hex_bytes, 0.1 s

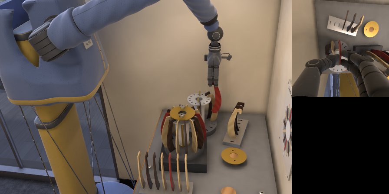R 283 769 1403, -3 100 -5, -27 -6 -96, 0, tips 0 -11 176, 15 10 178, -15 10 177. Base. Camera 1071, -5 51 86, 100 10 0

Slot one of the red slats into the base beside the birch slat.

7DC7EB8A8800800800FF4800800800800800800800800800800800800
